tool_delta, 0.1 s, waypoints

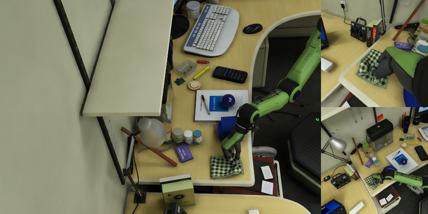R 148 1430 949, 16 89 -43, -98 9 -17, 0, tips 15 40 125, 16 53 126, 6 44 68, -10 41 60. Camera 1452, -9 74 67, 99 12 0

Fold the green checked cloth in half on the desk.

R498499503500499498501t501507498i502491497m500500500r500500500
